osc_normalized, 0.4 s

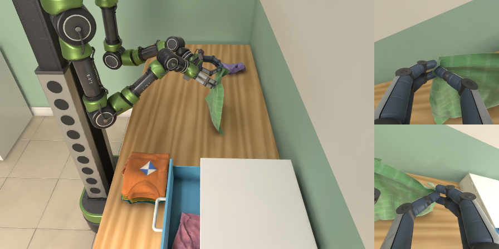R 545 -36 1047, 86 -19 -48, 0 -92 38, 0, tips 0 -2 141, 12 6 145, -12 2 143. L 576 103 1044, 96 4 -29, -9 -91 -40, 0, tips 0 5 141, 12 -8 145, -12 -6 144. Base. Camera 472 -1086 1765, -3 74 -67, 100 3 -1

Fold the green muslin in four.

[0.173, 0.035, 0.203, -0.001, 0.006, -0.108, 1.00, 0.000, 0.000, 0.000, 0.000, 0.000, 0.000, 0.000, 0.000, 0.000, 0.273, 0.005, 0.202, -0.012, -0.093, -0.069, 1.00, 0.000, 0.000, 0.000, 0.000, 0.000, 0.000, 0.000, 0.000, 0.000, 0.000, 0.000, 0.000]
